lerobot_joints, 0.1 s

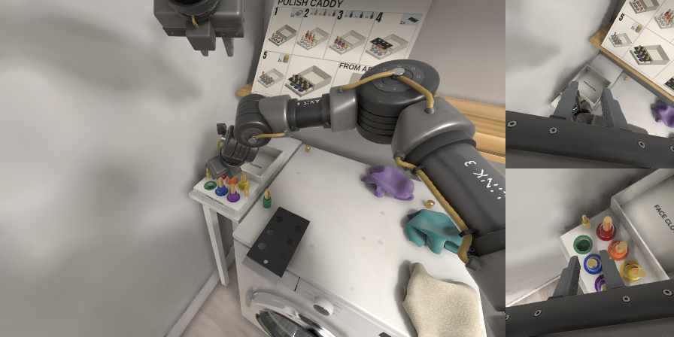R joints 103 1 -110 85 -48 -11 -42, 630 73 108, 45 34 -82, 60 -80 0, 31. L joints 148 8 -105 100 -71 4 -3, 566 38 469, 78 -8 -63, -11 -99 -1, 35. Torso joints 703. Base. Head -3 41. Camera 135 -4 556, 75 -4 -66, -5 -100 0
{"right_j1.pos": 103.0, "right_j2.pos": 1.3, "right_j3.pos": -110.1, "right_j4.pos": 85.1, "right_j5.pos": -48.0, "right_j6.pos": -11.2, "right_j7.pos": -42.4, "right_grip.pos": 28, "left_j1.pos": 148.0, "left_j2.pos": 8.3, "left_j3.pos": -104.6, "left_j4.pos": 99.9, "left_j5.pos": -71.0, "left_j6.pos": 4.3, "left_j7.pos": -2.5, "left_grip.pos": 32, "t1.pos": 702.7, "forward.pos": 0.0, "left.pos": 0.0, "turn_left.pos": 0.0, "pan.pos": -3.0, "tilt.pos": 41.3}

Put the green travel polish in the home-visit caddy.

{"right_j1.pos": 106.2, "right_j2.pos": 4.6, "right_j3.pos": -108.4, "right_j4.pos": 89.7, "right_j5.pos": -50.4, "right_j6.pos": -10.2, "right_j7.pos": -40.6, "right_grip.pos": 33, "left_j1.pos": 148.0, "left_j2.pos": 8.2, "left_j3.pos": -104.6, "left_j4.pos": 99.8, "left_j5.pos": -71.0, "left_j6.pos": 4.4, "left_j7.pos": -2.5, "left_grip.pos": 32, "t1.pos": 702.6, "forward.pos": 0.0, "left.pos": 0.0, "turn_left.pos": 0.0, "pan.pos": -2.9, "tilt.pos": 41.2}
